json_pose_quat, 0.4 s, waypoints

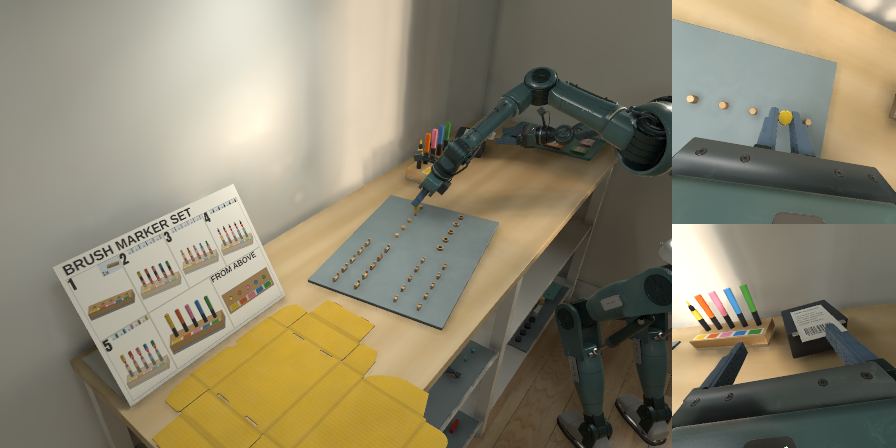R 654 209 108, 67 72 -18, 73 -68 0, 110. L 361 673 60, 35 35 -87, 70 -71 0, 17. Base. Camera -836 1264 795, 82 -23 -53, -27 -96 0
{"right": {"position": [0.654, 0.209, 0.108], "rotation": [0.254, -0.705, -0.307, -0.587], "gripper": 0.110}, "left": {"position": [0.361, 0.673, 0.060], "rotation": [0.098, -0.894, -0.367, -0.236], "gripper": 0.017}, "base": [0.000, 0.000, 0.000]}

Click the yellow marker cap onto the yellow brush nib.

{"left": {"position": [0.362, 0.673, 0.080], "gripper": 0.000}}
